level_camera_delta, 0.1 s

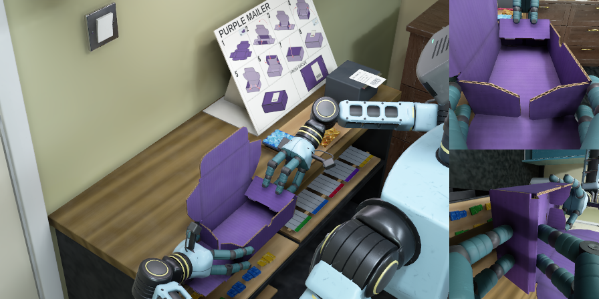R 123 1030 1203, -55 51 -67, -30 -86 -41, 22, tips 19 -19 129, 19 19 130, -19 19 130, -19 -19 129. L 0 1051 1048, 59 29 75, 79 -1 -62, 112, tips 19 69 129, 19 -69 129, -19 -69 130, -19 69 130. Base. Camera 1879, 0 61 80, 100 -1 0

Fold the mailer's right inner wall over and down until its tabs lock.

R497495496532506496481t500506498i500485494m500485494r500513496 L500500501500500500495t500497502i500506502m500500499r500500500 B500500500
